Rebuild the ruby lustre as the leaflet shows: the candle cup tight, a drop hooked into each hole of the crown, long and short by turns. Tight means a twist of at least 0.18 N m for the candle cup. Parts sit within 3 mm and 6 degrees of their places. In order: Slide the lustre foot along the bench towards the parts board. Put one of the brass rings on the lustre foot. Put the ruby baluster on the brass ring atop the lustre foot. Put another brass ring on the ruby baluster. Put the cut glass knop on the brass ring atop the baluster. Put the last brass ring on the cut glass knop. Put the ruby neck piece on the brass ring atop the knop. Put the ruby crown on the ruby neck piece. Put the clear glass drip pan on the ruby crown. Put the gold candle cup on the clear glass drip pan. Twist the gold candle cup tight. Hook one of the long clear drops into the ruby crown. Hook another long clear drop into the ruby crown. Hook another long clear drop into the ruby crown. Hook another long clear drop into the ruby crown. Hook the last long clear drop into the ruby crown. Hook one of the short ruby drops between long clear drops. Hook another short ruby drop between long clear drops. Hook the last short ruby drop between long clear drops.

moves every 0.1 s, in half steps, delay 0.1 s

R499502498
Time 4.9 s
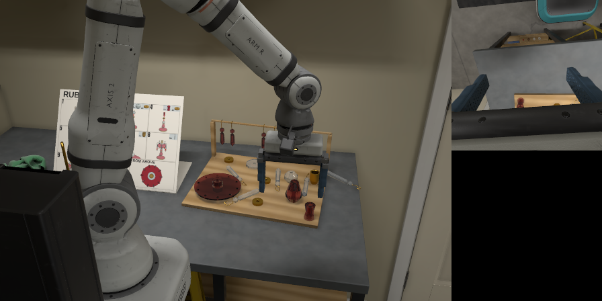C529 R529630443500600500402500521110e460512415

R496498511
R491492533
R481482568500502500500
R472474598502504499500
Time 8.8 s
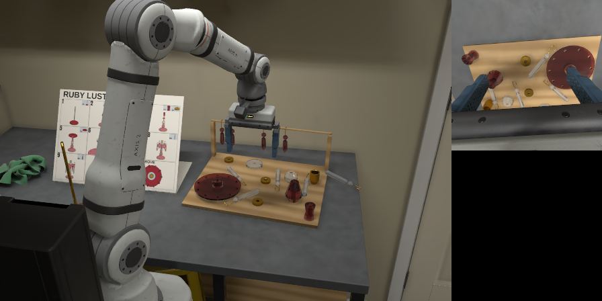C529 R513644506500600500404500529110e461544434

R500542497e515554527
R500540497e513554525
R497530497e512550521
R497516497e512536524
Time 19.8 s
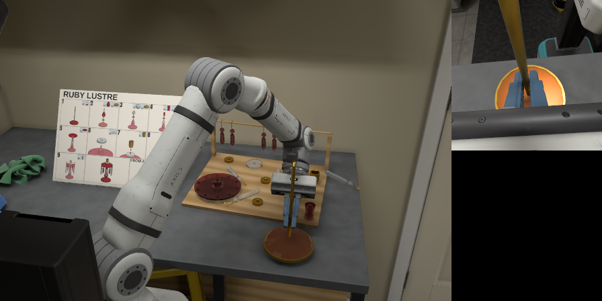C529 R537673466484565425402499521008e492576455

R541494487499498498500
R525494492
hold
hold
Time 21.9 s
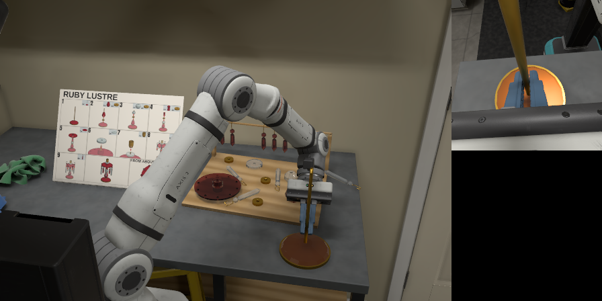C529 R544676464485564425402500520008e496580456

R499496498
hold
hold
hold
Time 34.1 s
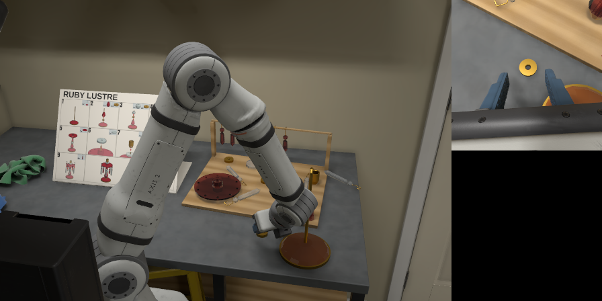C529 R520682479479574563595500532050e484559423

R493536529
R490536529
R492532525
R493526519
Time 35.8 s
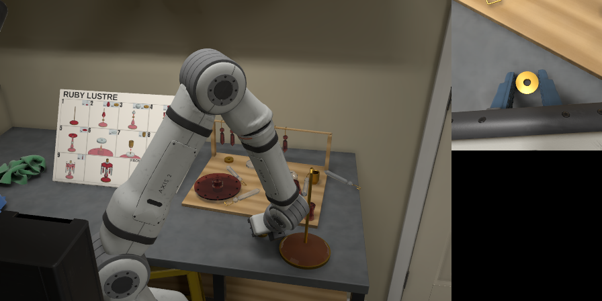C529 R518690488479575563595500532032e489563429

R489412496499500498500
R486386499496500498500
R485368497494500499500
R492362494494498499500
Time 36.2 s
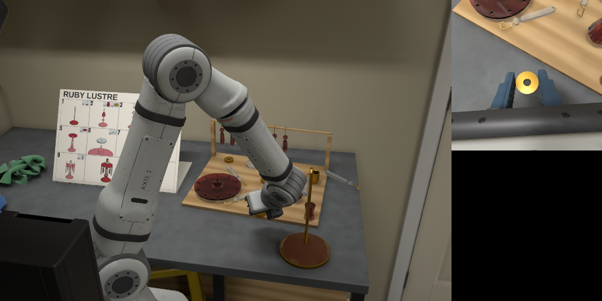C529 R516668488480577561595500532032e469553422

R511364485497492500500
R534370475500486500500
R559388462501480502500
R578406453504478502500
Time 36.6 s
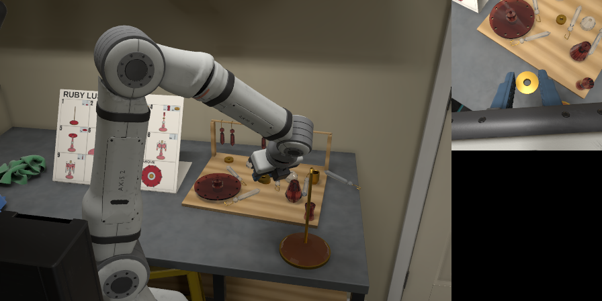C529 R521641483475577558592500540032e459550415

R587426451505476503500
R584440454505476503500
R564458465505482503500
R545474476504488502500
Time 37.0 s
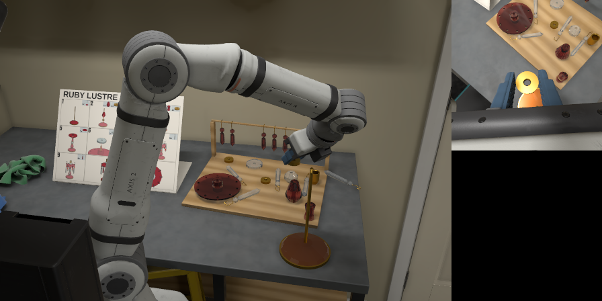C529 R537627475465575556585500553032e471553416

R523488486
R508498494
hold
hold
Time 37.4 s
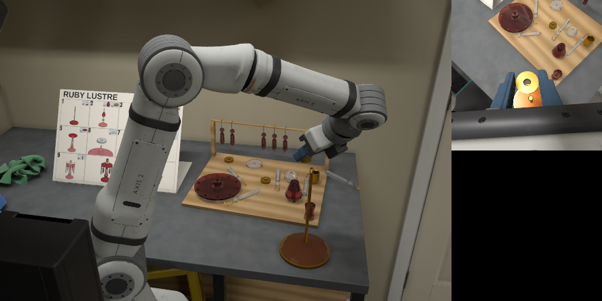C529 R540625473463575556583500555032e474554416

R510502487
R519502476
R520508473
R513512481
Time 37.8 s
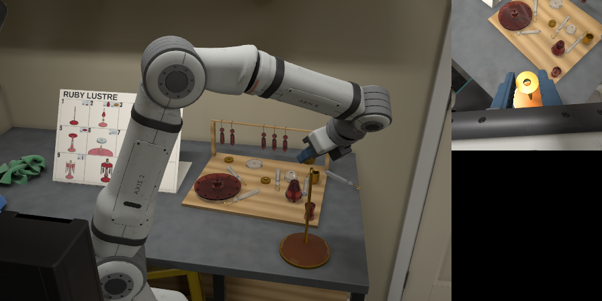C529 R543626470463574556583500555032e476555416

R505510491
hold
hold
hold
R500502497
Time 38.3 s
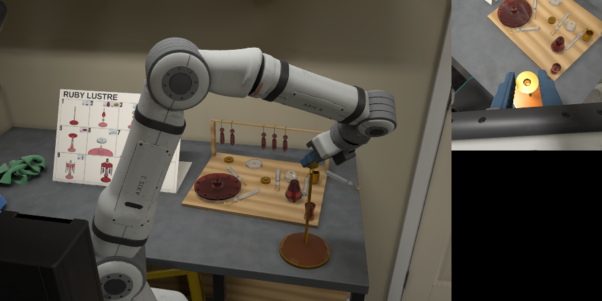C529 R544627469463574556583500555032e477555415

R500506497
R500508497
R500510497
R500510497
R500512497
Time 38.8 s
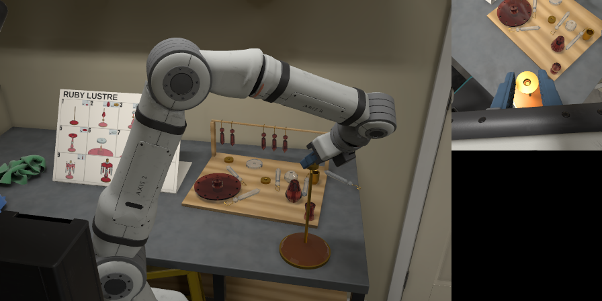C529 R544628469463574556583500555032e477555416

R500512497
R500510497
R499508496
hold
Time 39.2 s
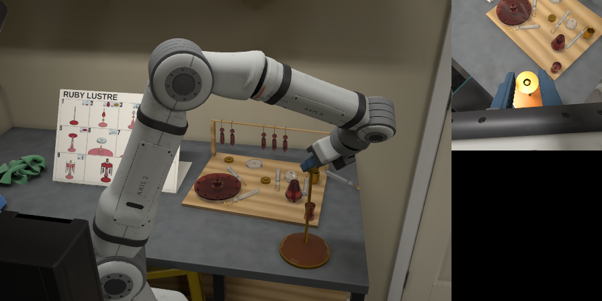C529 R544630469463574556583500555032e478556416

hold
hold
R500524497
R500548497
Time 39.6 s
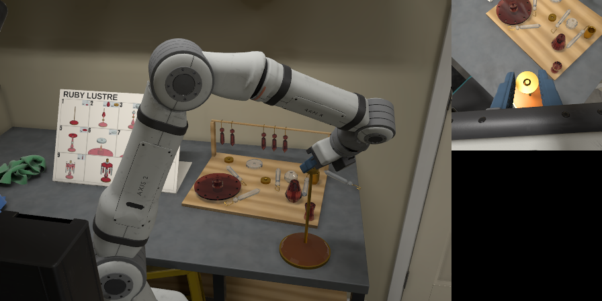C529 R544631469463574556583500555032e478556416

R500566497
R500572497
R500574497
R500576497
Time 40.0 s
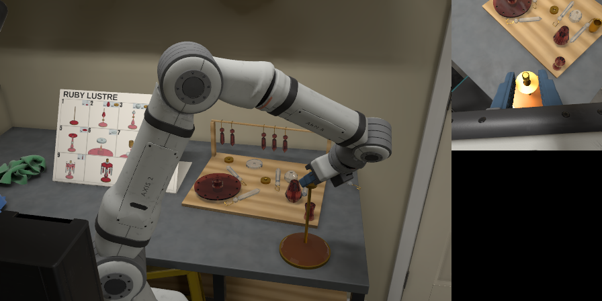C529 R544642469463574556583500555032e482558416

R500574497
R500574497
R500576497
R500576497
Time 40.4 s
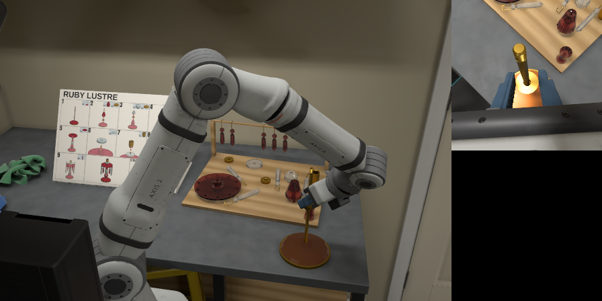C529 R544657469463574556583500555032e489561418

R500576497
R500574497
R500570497
R500564497
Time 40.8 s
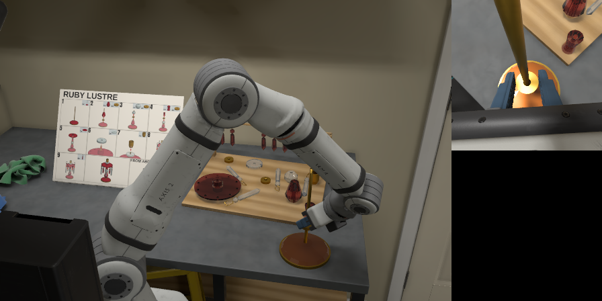C529 R544675469463574556583500555032e499567420

R500548497
R500530497
R500514497
hold
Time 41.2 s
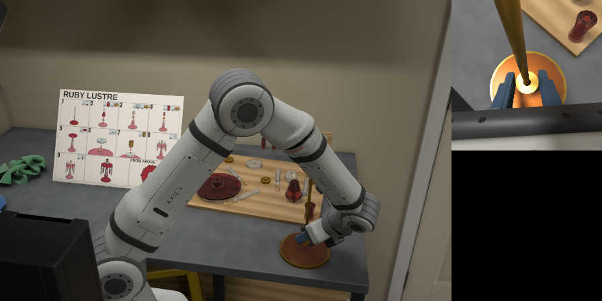C529 R544683469463574556583500555032e503571421

hold
hold
R500500497500500500515
hold
hold
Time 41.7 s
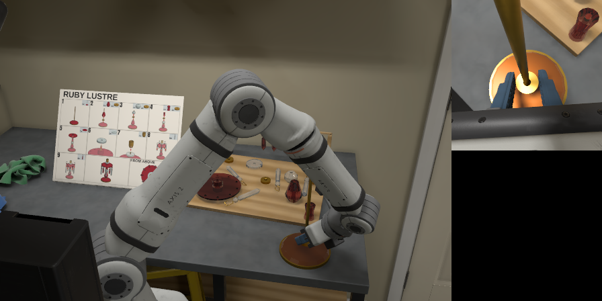C529 R544683469463574556583500555038e503571421

R500502497
R506492492500498500500
R517476480499498498500
R535462479495496497500
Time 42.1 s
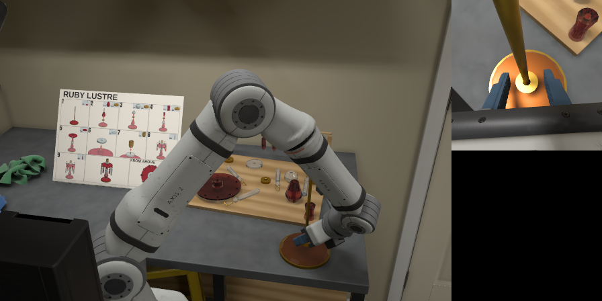C529 R545682469463575555583500556047e502570420

R552460488489494493500
R570462507483488488500
R583464519479484484500
R578464534479478481523
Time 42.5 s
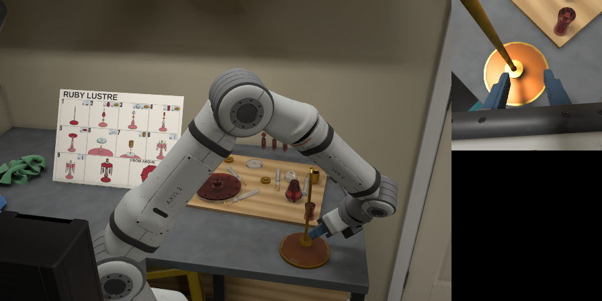C529 R557674468465582546579500561047e503571422

R559468552480470483500
R529474572483464483500
R498484585489460486500
R473490593494458489500
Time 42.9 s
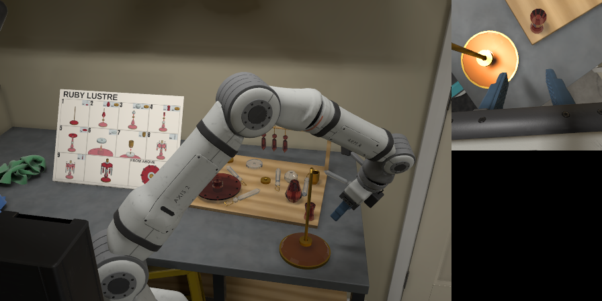C529 R567668480467591527564500577062e505576433

R462496599498456494500
R459508601503456503500
R459524601506460516500
R464536592510466528500
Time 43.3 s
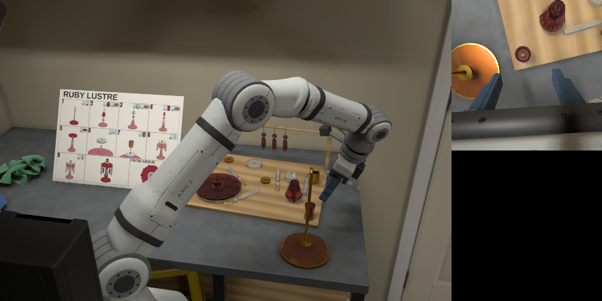C529 R560668501462591515537500593070e506583447

R470544577512474537500
R477542553512484537500
R484532531509490529500
R492518515505496519500
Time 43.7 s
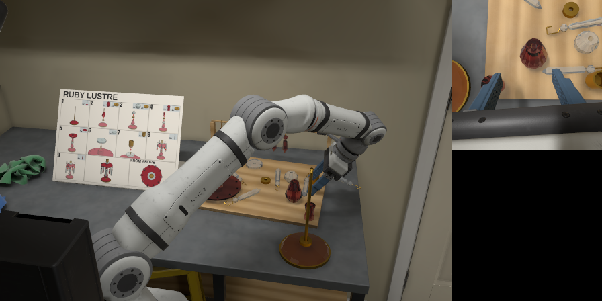C529 R554676516439578513521500598070e515601457

R495508504
R497504497503500503500
hold
hold
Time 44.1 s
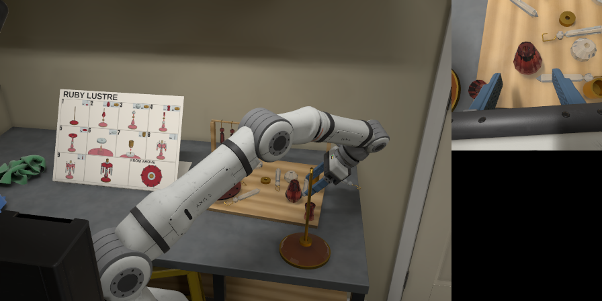C529 R553677517434574513519500598070e516604457

R486516501
R468528506
R461536509
R462536508
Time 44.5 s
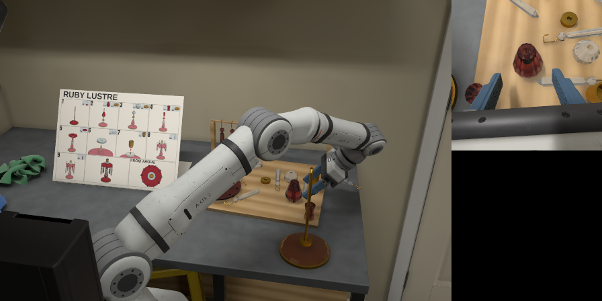C529 R550681518434574513519500598070e515602458

R468534503
R476528502
R484516500
hold
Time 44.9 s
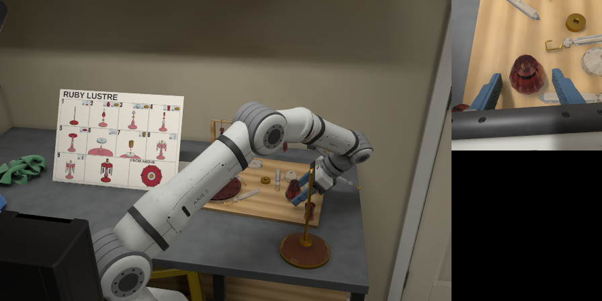C529 R544687519434574513519500598070e513601460

hold
R500500497500500500460
R500500497500500500460
R497500497500500500460
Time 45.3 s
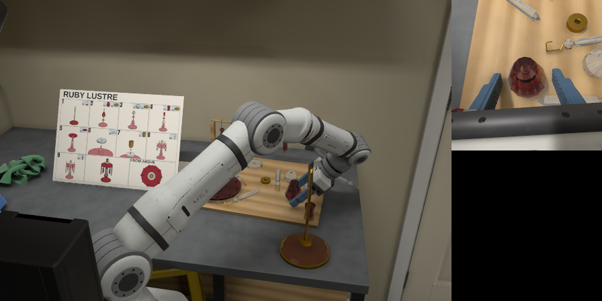C529 R544687520434574513519500598062e513601460

R497500497500500500460
R497502497500500500460
R500502497500500500490
R500502497500500500490
R500502497500500500490
hold
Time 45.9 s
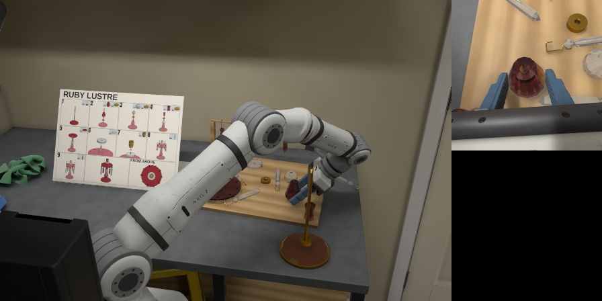C529 R544687520434574513519500598051e513601460

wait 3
R499482493500504500500
R497458487500508500500
R494430474500514500500
R494416461500522500500
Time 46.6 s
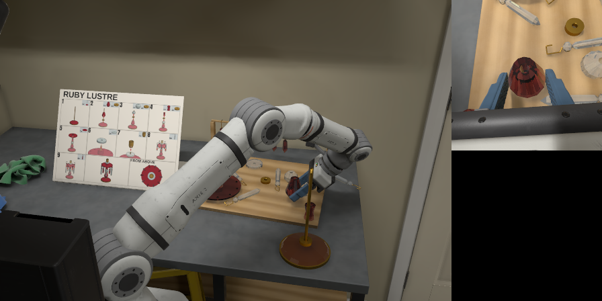C529 R543680517435574516525500597051e511595456

R495402453501530502500
R494392445501532502500
R492388444501532502500
R494390443501534502500
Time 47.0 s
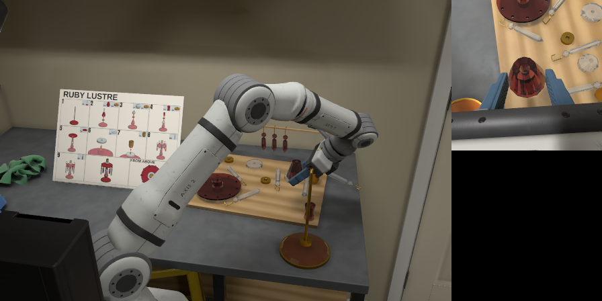C529 R542658507440574531546500589051e502577443

R496394436501534502500
R498398429501534502500
R502408418501532502500
R504418408498532501500
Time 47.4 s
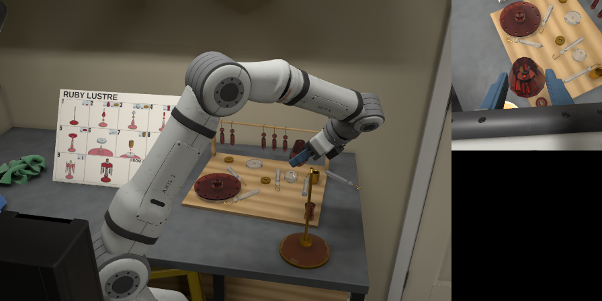C529 R542637494449573545566499575051e489563429

R506428401497530500500
R506438401499528498500
R507454414499524498500
R506470432498518501500
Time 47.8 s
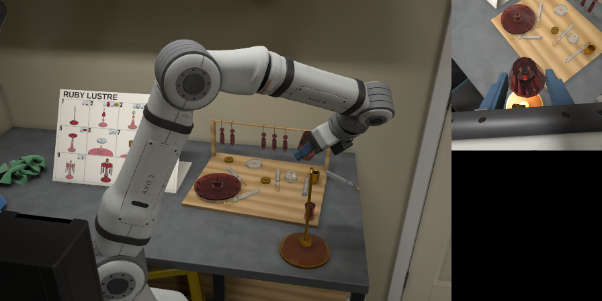C529 R543625476459574553579499562051e480557420

R506498456498510501500
R504520476500506500500
R501522489
hold
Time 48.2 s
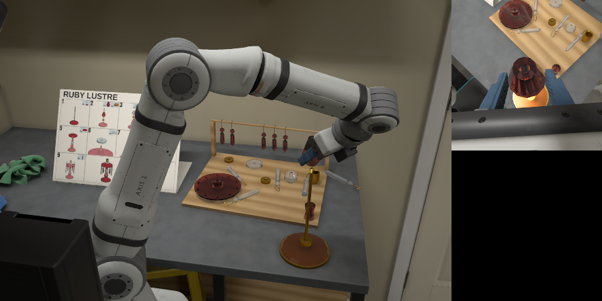C529 R544626469463574556583500555051e477555415

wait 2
R500502497
R499504498
R499508498
R500510497
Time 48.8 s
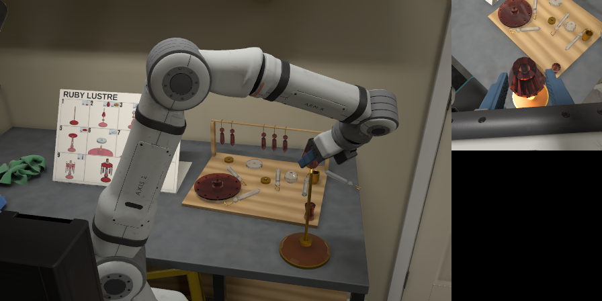C529 R544626469463574556583500555051e477555415

R500510497
R500510497
R500510497
R500512497
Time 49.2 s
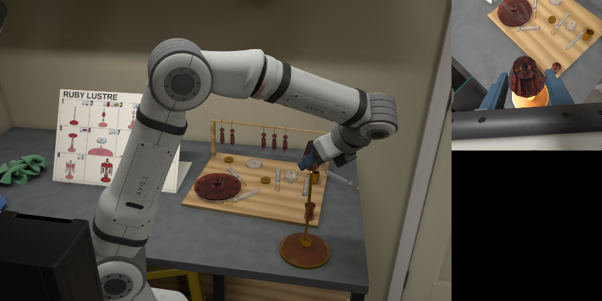C529 R544628469463574556583500555051e478556415

hold
hold
R497502497
hold
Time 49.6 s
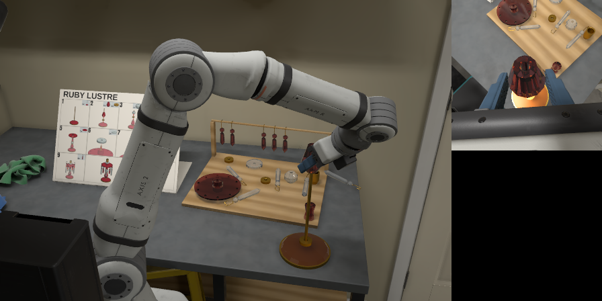C529 R544629469463574556583500555051e478556416

hold
R500522497
R500544497
R500562497
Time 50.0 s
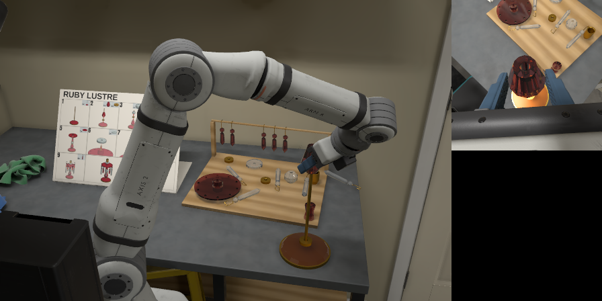C529 R544632469463574556583500555051e479556416

R499568498
R499574498
R499574498
R499572498
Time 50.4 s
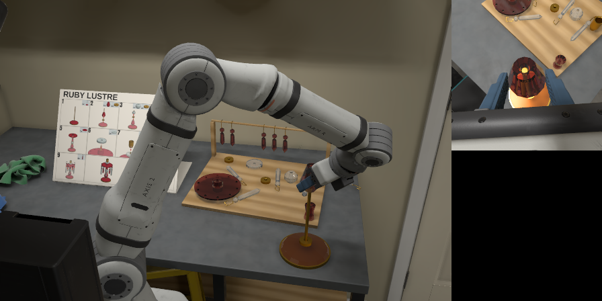C529 R544646469463574556583500555051e485559417

R499572498
R499574498
R499574498
R499572498
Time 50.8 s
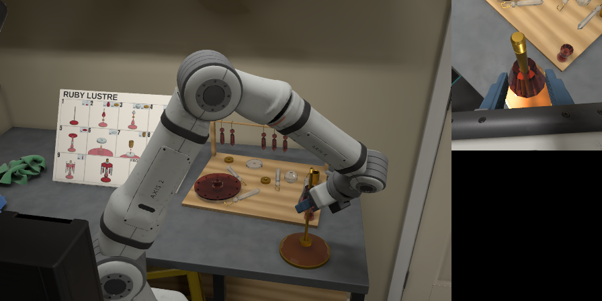C529 R544661469463574556583500555051e492563418

R499572498
R499568498
R499560498
R499544498
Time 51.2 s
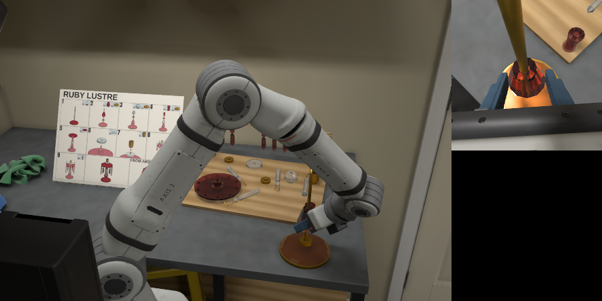C529 R544675469463574556583500555051e499568420

R500528497
R499514498
hold
hold
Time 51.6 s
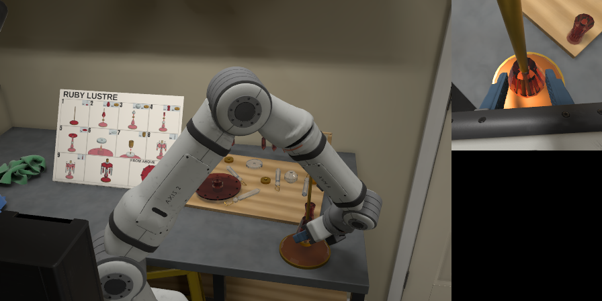C529 R544680469463574556583500555051e501569420

R499502498500500500515
hold
hold
hold
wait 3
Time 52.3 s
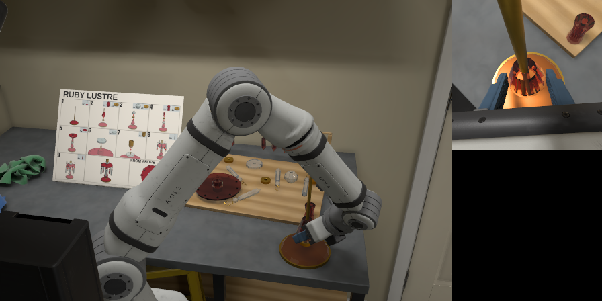C529 R544680469463574556583500555057e501569420

R500500497
R502496496
R507480486
R513460479499500498500
